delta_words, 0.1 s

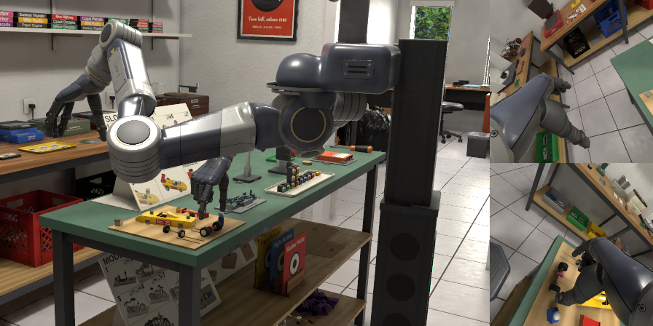R -66 432 1395, -2 100 -3, -50 -3 -86, 55, tips 15 -1 124, 15 94 125, 6 44 75, -10 40 66, -21 39 60. L -353 223 1260, 0 100 0, 94 0 -34, 96, tips 15 12 123, 21 -106 124, 4 -106 125, -13 -107 122, -28 -104 102. Base. Camera 499, 1 21 98, 100 -4 0

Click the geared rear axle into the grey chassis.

R left 1 down 4 away 1 tipaway 0t500500500i500500500m500500500r500500499l500500500 L right 0 B500500500
